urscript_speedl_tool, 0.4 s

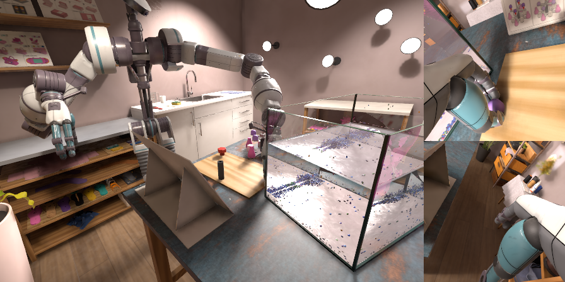R -525 218 643, 0 100 0, 47 0 -88, 119, tips 21 -14 152, 30 130 154, 6 130 155. L 215 436 736, -1 100 -1, 21 1 98, 24, tips 22 -36 153, 30 -82 155, 6 -80 155. Camera 470, -2 34 94, 100 7 0

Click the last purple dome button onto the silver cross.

speedl(in_tool([0.000, 0.000, 0.000, 0.00, 0.00, 0.00]), a=5) # right
rq_move(0) # right
set_thumb([0.000, 0.000, 0.000]) # right
set_index([0.000, 0.000, 0.000]) # right
set_middle([0.000, 0.000, 0.000]) # right
speedl(in_tool([0.000, 0.003, -0.033, 0.00, 0.00, 0.00]), a=5) # left
rq_move(237) # left
set_thumb([-0.001, -0.003, 0.000]) # left
set_index([0.000, 0.006, -0.002]) # left
set_middle([0.000, 0.007, -0.003]) # left
